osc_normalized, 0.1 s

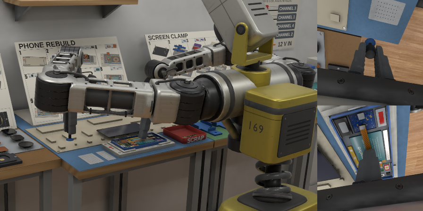R 401 55 36, 1 20 -98, -100 5 0, 0. L 422 308 94, 0 0 -100, -100 4 0, 16. Base. Camera -825 1048 602, 73 -62 -28, -64 -77 6

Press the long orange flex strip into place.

[-0.001, 0.008, -0.024, 0.000, 0.000, 0.000, 1.00, 0.000, 0.000, 0.000, 0.000, 0.000, 0.000, 1.00, 0.000, 0.000, 0.000]
